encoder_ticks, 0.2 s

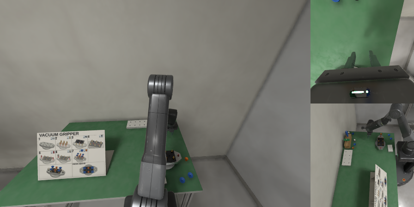R joints 14 45 88 3 41 -21, 552 -178 945, 11 1 -99, 9 -100 0, 40. Torso joints 533. Base. Camera -78 -8 1601, 87 -7 -49, -8 -100 0
2204,2561,3048,2087,2515,1804,40,533,0,0,2048

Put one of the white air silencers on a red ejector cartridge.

2217,2611,2944,2093,2548,1788,40,533,0,0,2048
